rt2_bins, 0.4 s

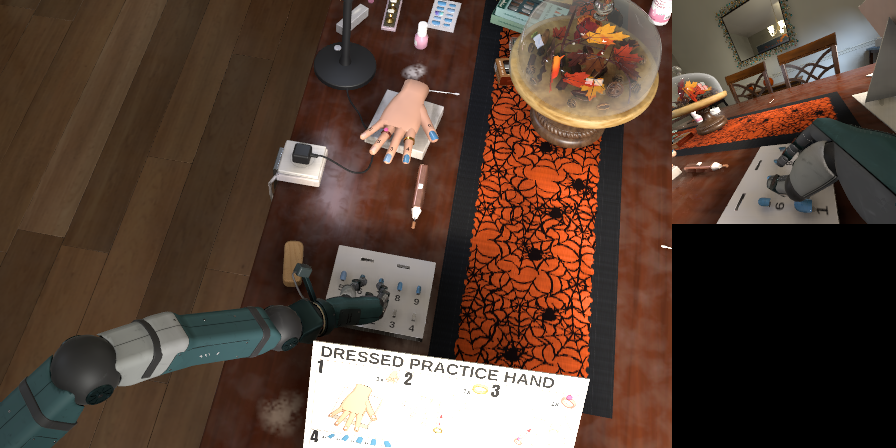R 450 -710 61, 80 -33 -50, -39 -92 -3, 7, tips 15 31 125, 16 63 125, 7 44 74. Base. Camera -504 -508 1615, 57 -8 -81, -10 -99 2

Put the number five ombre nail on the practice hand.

0 149 147 120 128 126 136 235 128 128 128 128 128 128 128 128 128 128 128 128
